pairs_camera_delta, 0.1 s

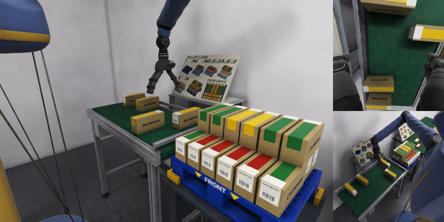R -11 -128 1078, 3 96 29, -75 21 -63, 152, tips 0 -107 166, 15 106 168, -15 106 168. Base. Camera 372, -2 -96 -30

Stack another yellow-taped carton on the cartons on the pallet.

position x=-35 y=-8 z=+59 rotation rx=+0.6 ry=-0.5 rz=-0.1 index index_x=+0 index_y=+0 index_z=+0 middle middle_x=+0 middle_y=+0 middle_z=+0 | base forward=+0 left=+0 turn_left=+0.0
